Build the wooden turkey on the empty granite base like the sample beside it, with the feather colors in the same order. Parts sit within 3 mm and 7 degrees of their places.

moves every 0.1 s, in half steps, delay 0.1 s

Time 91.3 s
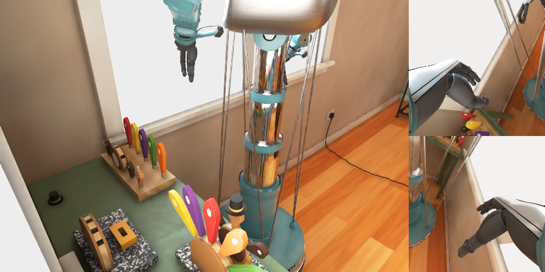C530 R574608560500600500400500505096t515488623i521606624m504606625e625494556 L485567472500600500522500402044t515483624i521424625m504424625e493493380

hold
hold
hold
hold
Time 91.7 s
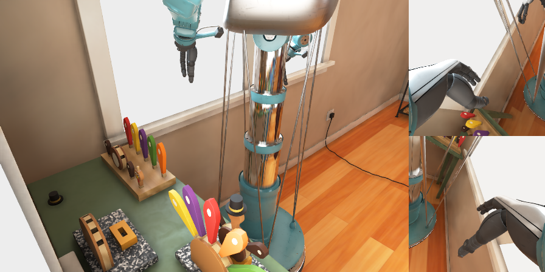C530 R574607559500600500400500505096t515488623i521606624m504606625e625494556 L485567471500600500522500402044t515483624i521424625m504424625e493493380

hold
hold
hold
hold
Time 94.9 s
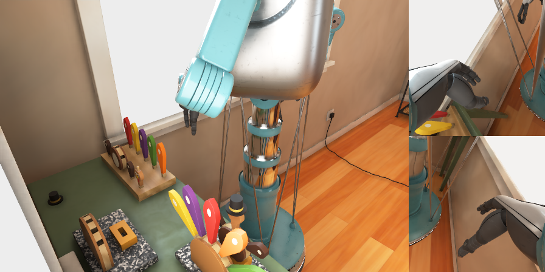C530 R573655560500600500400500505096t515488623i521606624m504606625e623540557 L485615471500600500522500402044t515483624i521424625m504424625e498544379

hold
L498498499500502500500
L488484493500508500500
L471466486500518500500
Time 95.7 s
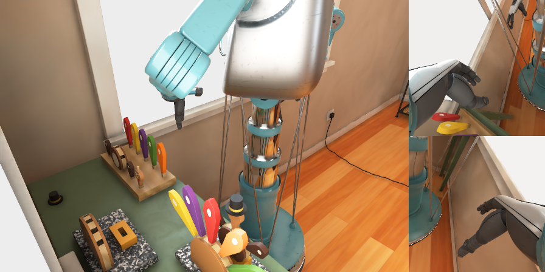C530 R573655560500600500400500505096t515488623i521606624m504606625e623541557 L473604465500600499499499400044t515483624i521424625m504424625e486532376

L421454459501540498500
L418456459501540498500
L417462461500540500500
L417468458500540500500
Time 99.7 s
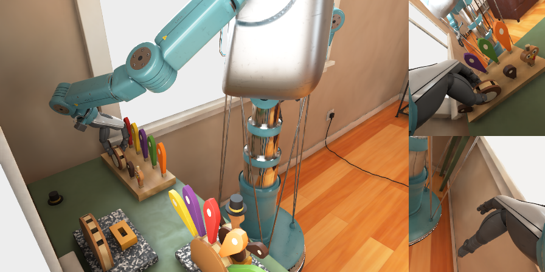C530 R573655560500600500400500505096t515488623i521606624m504606625e623541557 L427617442499600500422499437022t515474625i521437626m504437626e468544413

L500500500t501488497i500506498m500502499
L500492500t501488497i500507498m500503499
L500482500t501488497i499508498m500504499
L498468499500496500500i499509497m500505498
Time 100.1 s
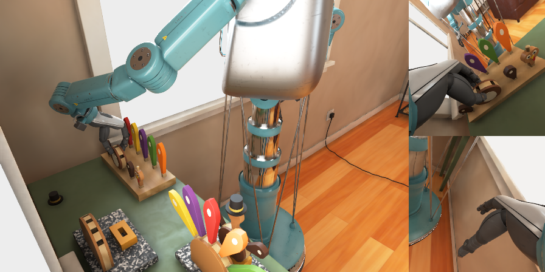C530 R573655560500600500400500505096t515488623i521606624m504606625e623541557 L427616442499600500422499437021t515472624i522437626m504436625e468544412

L498456496500492500500
L496454485500480500500
L494458475500468500500
L492462467500462500500
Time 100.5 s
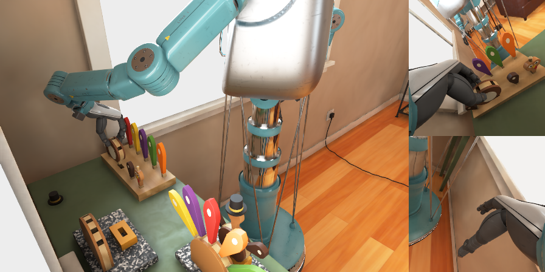C530 R573655560500600500400500505096t515488623i521606624m504606625e623541557 L426607440499600499429499429020t515473624i521438625m504437625e470543406

L493464465500462500500
L495464464500462500500
L496464462500460500500
L497466463501460498500
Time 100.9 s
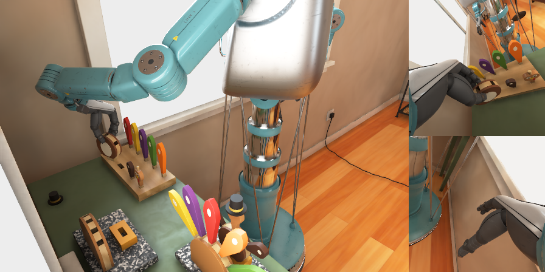C530 R573655560500600500400500505096t515488623i521606624m504606625e623541557 L425599433499600499452499412020t515473624i521438625m504437625e475541395

L497466463501462498500
L499466462500462500500
L499466462500460500500
L501468461500460500500
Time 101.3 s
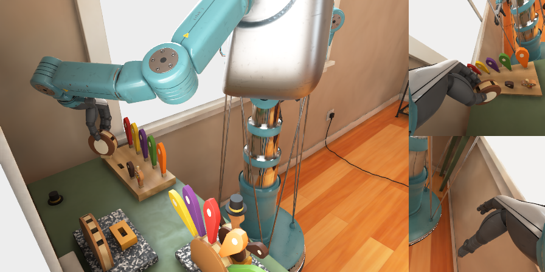C530 R573655560500600500400500505096t515488623i521606624m504606625e623541557 L424592424500600499480499402020t515473624i521438625m504437625e482538385

L501468461500462500500
L503468460500462500500
L504468461500462500500
L505468459500462500500
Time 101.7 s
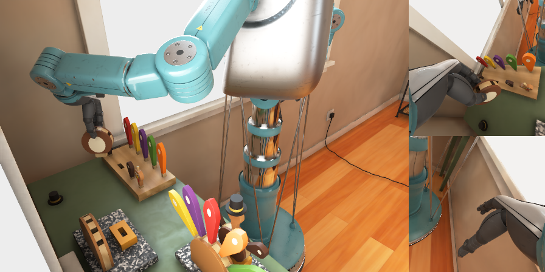C530 R573655560500600500400500505096t515488623i521606624m504606625e623541557 L425585416500600499509499400020t515473624i521438625m504437625e490534375

L505470459500462500500e543480469
L508470459500460500500
L508472459500460500500
L509472457500462500500
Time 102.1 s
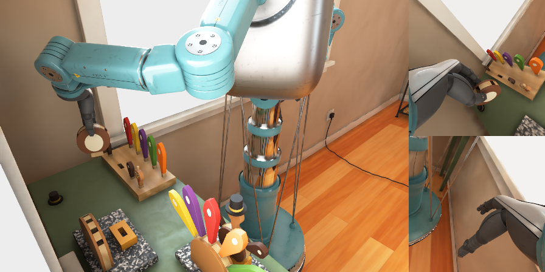C530 R573655560500600500400500505096t515488623i521606624m504606625e623541557 L426578407501600499538499407020t515473624i521438625m504437625e499529368

L511474458500462500500
L512476457500460500500
L515476456500460500500
L518478456498462499500
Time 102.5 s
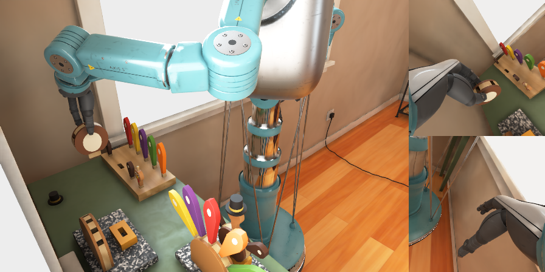C530 R573655560500600500400500505096t515488623i521606624m504606625e623541557 L428572398500600500563499422020t515473624i521438625m504437625e509528365

L518482456498462499500
L518486456500462500500
L521492456500462500500
L523498455500462500500
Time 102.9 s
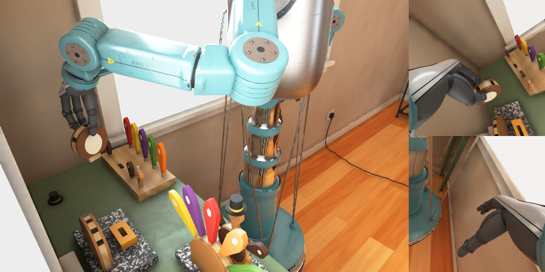C530 R573655560500600500400500505096t515488623i521606624m504606625e623541557 L432569388501600500583499443020t515473624i521438625m504437625e519531365

L525504456498460499500
L525512459498460499500
L523520462500462500500
L522530467500462500500
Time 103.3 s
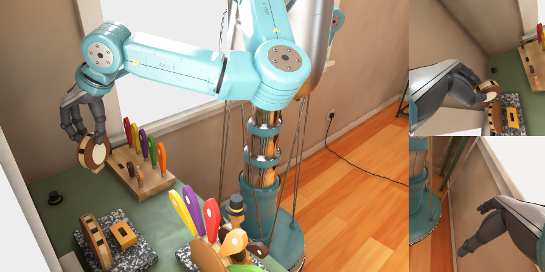C530 R573655560500600500400500505096t515488623i521606624m504606625e623541557 L438570379501600500595499470020t515473624i521438625m504437625e528535367

L521536471500462500500
L520542477500462500500
L516544482500462500500
L512546487500460500500
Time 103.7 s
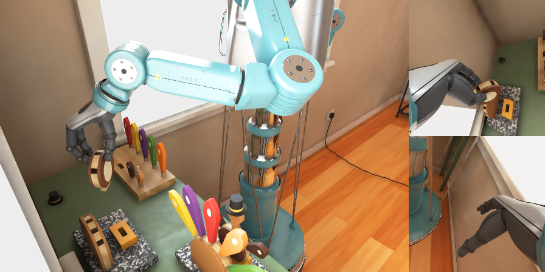C530 R573655560500600500400500505096t515488623i521606624m504606625e623541557 L442579373501600501600499498020t515473624i521438625m504437625e536540372

L510548487498460499500
L509550492498462499500
L508550493500462500500
L506550495500462500500
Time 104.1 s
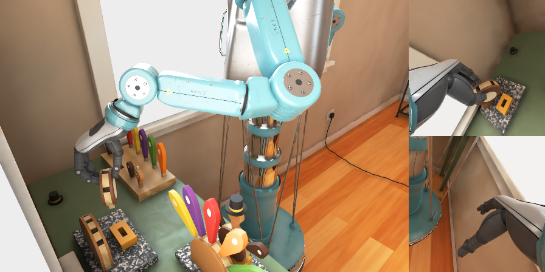C530 R573655560500600500400500505096t515488623i521606624m504606625e623541557 L444589371501600501596499527020t515473624i521438625m504437625e539547379

L504550495500462500500
L502548497500462500500
L503546500498466499500
L503544500498474499500
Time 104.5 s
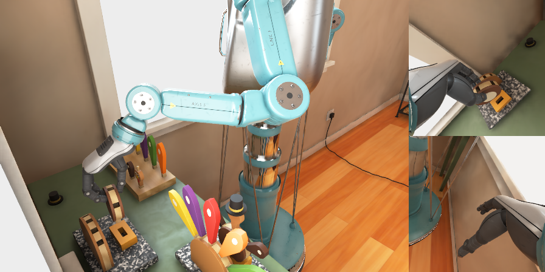C530 R573655560500600500400500505096t515488623i521606624m504606625e623541557 L445600370501600501585498553020t515473624i521438625m504437625e538555389

L501544498500482500500
L500528500t500488497i500508498m500503499
hold
hold
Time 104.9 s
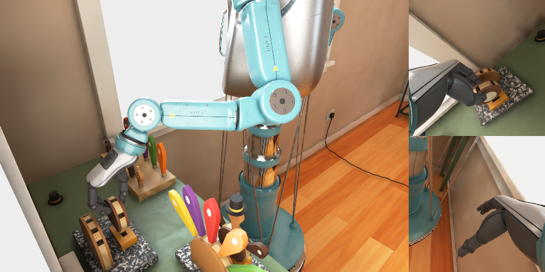C530 R573655560500600500400500505096t515488623i521606624m504606625e623541557 L445607370501600501578498562020t515473624i521438625m504437625e536560395

hold
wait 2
L501500498
hold
hold
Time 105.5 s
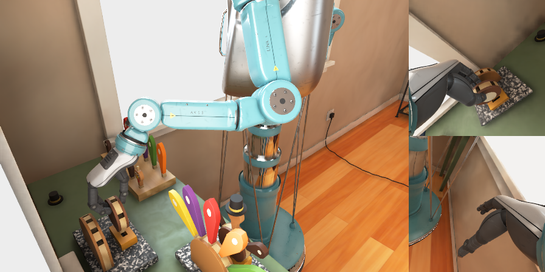C530 R573655560500600500400500505096t515488623i521606624m504606625e623541557 L445607370501600501578498562020t514473624i521438626m504437625e536560395

hold
L501502498500496500500
L503504500501494498500
L503504500
L501502498503498500500
